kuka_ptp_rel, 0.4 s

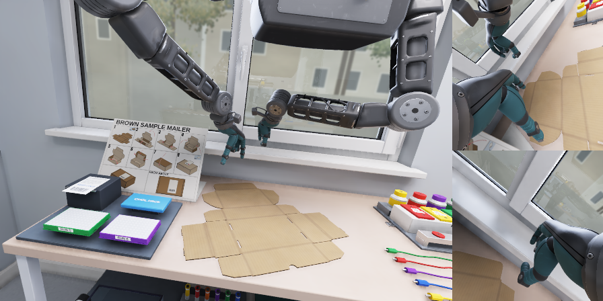R joints -17 11 -61 111 -50 -73 66, 257 40 1039, 14 0 -99, 99 0 14, 30, tips 16 16 107, 16 78 108, 6 44 74, -10 40 66. L joints -63 37 -18 131 -6 -26 5, 110 166 1009, 0 2 -100, -77 64 1, 72, tips 15 12 123, 15 -105 124, 6 -44 75, -10 -40 66. Torso joints 667. Base. Camera -587 229 1230, 96 -5 -27, -2 -100 9

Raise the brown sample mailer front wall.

R: PTP_REL {A1 0.10, A2 -0.03, A3 0.06, A4 -0.02, A5 0.07, A6 0.02, A7 -0.06}
R: GRIP(29.7)
L: PTP_REL {A1 0.18, A2 0.04, A3 -0.02, A4 0.01, A5 0.09, A6 -0.09, A7 0.00}
SET_base({forward 1.3, left 7.3, turn_left -5.87})
